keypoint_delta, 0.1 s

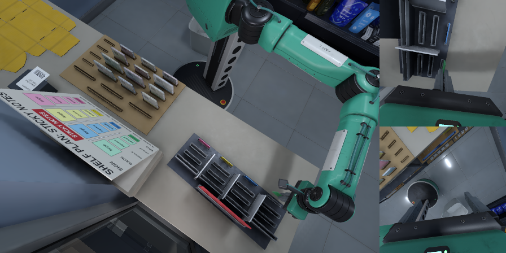R -342 455 998, 0 100 0, -51 0 86, 110. L 392 670 -37, 0 100 0, 64 0 77, 2. Base. Camera 795, 7 94 32, 100 -8 0

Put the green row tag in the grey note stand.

R500500500 L518532484498499496504499503 B500500500
